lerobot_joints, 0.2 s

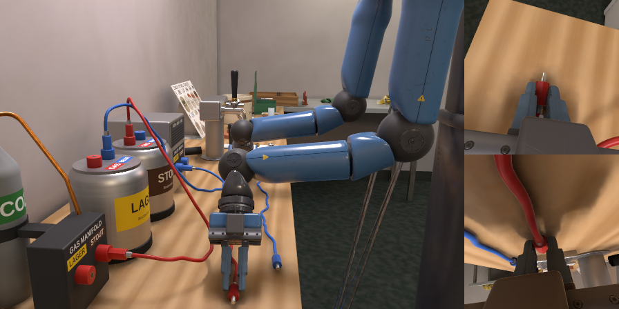R joints -2 1 81 -43 -83 -85, 442 -353 22, 5 -68 -73, 100 7 0, 17. L joints -1 -3 87 -40 -88 98, 396 351 22, -5 64 -77, 100 7 0, 17. Torso joints 766. Base. Camera 331 954 410, 11 -96 -25, -99 -11 0
{"right_j1.pos": -2.3, "right_j2.pos": 1.0, "right_j3.pos": 80.6, "right_j4.pos": -43.4, "right_j5.pos": -82.7, "right_j6.pos": -85.4, "right_grip.pos": 18, "left_j1.pos": -1.3, "left_j2.pos": -3.4, "left_j3.pos": 86.8, "left_j4.pos": -39.8, "left_j5.pos": -88.4, "left_j6.pos": 98.4, "left_grip.pos": 18, "t1.pos": 766.2, "forward.pos": 0.0, "left.pos": 0.0, "turn_left.pos": 0.0}

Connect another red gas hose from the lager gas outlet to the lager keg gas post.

{"right_j1.pos": -3.6, "right_j2.pos": 0.1, "right_j3.pos": 82.7, "right_j4.pos": -43.3, "right_j5.pos": -83.7, "right_j6.pos": -84.6, "right_grip.pos": 0, "left_j1.pos": -1.3, "left_j2.pos": -3.9, "left_j3.pos": 88.1, "left_j4.pos": -39.9, "left_j5.pos": -88.7, "left_j6.pos": 97.5, "left_grip.pos": 0, "t1.pos": 765.7, "forward.pos": 0.1, "left.pos": -0.1, "turn_left.pos": 0.0}
